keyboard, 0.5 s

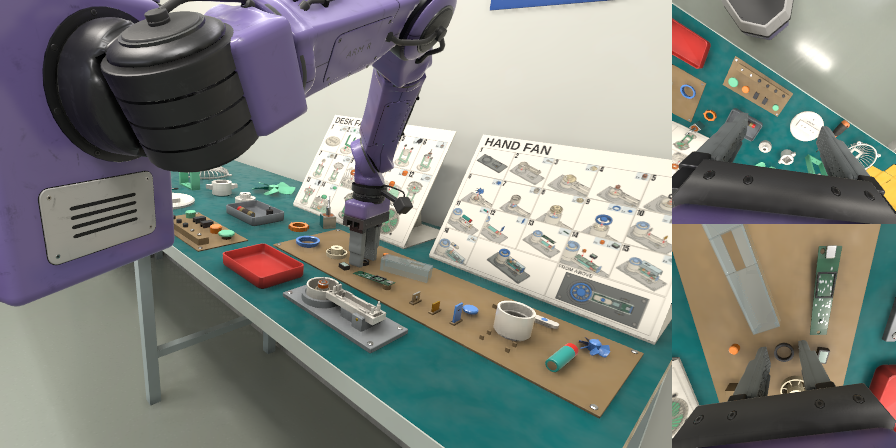R 77 327 802, 0 100 0, -61 0 -79, 40. L -406 13 969, 0 100 0, -91 0 42, 94. Base. Camera 342, 2 31 95, 100 -6 0

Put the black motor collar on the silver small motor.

R> x26
